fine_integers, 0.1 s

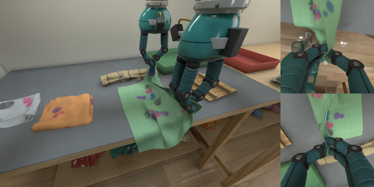R 545 -161 119, 1 0 -100, 16 99 0, 0, tips 0 -3 145, 12 4 147, -12 4 147. L 333 -166 117, -5 0 -100, 11 -99 0, 0, tips 0 5 146, 12 -3 147, -12 -6 148. Base. Head -15 38. Camera 192 -23 273, 76 -20 -62, -26 -97 0
54545,-16061,11878,2520,31248,35,0,0,-261,14456,1151,354,14710,-1152,363,14706,33312,-16552,11723,31354,1743,-856,0,0,536,14574,1151,-258,14673,-1152,-559,14756,0,0,0,-2631,6631

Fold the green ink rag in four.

54601,-17009,10978,2515,31242,20,0,0,1675,13247,1151,-1319,13818,-1152,-1412,13842,33370,-17501,10823,31328,1756,-814,0,0,-1732,13234,1151,1491,13754,-1151,1370,13779,7,17,1,-2628,6627
